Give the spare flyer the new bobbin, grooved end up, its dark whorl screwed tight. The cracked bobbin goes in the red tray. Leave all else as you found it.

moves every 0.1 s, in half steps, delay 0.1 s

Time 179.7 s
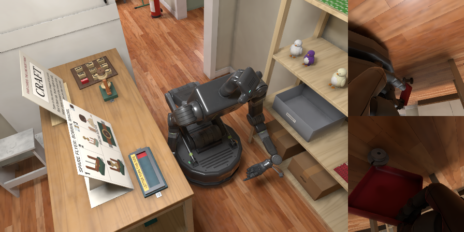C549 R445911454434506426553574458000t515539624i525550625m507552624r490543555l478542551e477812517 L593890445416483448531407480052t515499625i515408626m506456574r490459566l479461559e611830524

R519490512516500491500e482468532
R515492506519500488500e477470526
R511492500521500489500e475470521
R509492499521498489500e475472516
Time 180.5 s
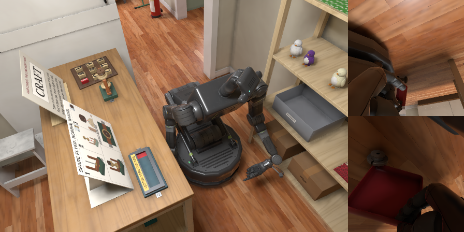C549 R450909457436528429562574474000t515539624i525550625m507552624r490543555l478542551e471803524 L593890445416483448531407480052t515499625i515408626m506456574r490459566l479461559e611830524

hold
R497486497
R497472490
R505458487498498499500e493476519
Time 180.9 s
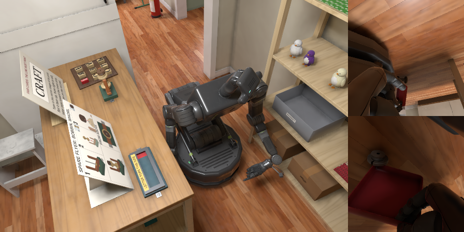C549 R449908456436529429562575475000t515539624i525550625m507552624r490543555l478542551e471802526 L593890445416483448531407480052t515499625i515408626m506456574r490459566l479461559e611830524

R520456480497496497500e489474517
R548472463497490492500e488488504
R572494444497484486500e489512485
R589504435496480483500
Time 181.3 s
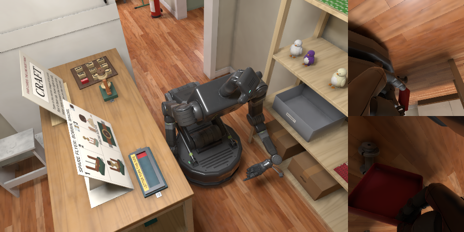C549 R456901450440530426566572476000t515539624i525550625m507552624r490543555l478542551e469800527 L593890445416483448531407480052t515499625i515408626m506456574r490459566l479461559e611830524

R591504434496480483500
R595500435496480481500
R596500438497480480500
R597498442498482478500
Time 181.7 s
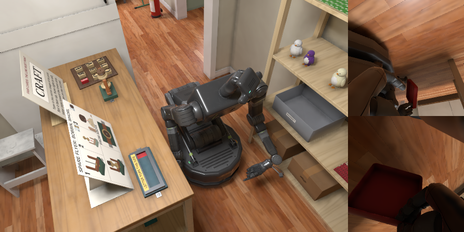C549 R475902436455534417577562485000t515539624i524550625m507552624r490543555l478542551e468806520 L593890445416483448531407480052t515499625i515408626m506456574r490459566l479461559e611830524

R600496444500482477500
R599496448505484474500
R603498449509488469500
R602504451516494463500
